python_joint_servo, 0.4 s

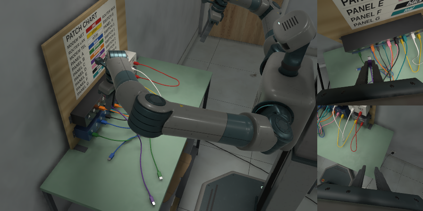R joints 100 83 -69 127 -79 98 -150, 453 -437 270, 29 8 -95, 26 -97 0, 34. L joints 116 33 -112 93 -78 71 -133, 701 177 217, 24 -7 -97, -16 -99 3, 14. Torso joints 632. Base. Camera 211 977 1054, 24 -70 -67, -94 -34 2
right.servo_j([1.741, 1.456, -1.200, 2.212, -1.380, 1.713, -2.610])
right.gripper.move(0.034)
left.servo_j([2.030, 0.577, -1.963, 1.615, -1.354, 1.238, -2.324])
left.gripper.move(0.014)
torso.move(0.632)
base.move(0.000, 0.000, 0.000)

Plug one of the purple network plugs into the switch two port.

left.servo_j([2.032, 0.561, -1.981, 1.619, -1.377, 1.246, -2.276])
left.gripper.move(0.000)
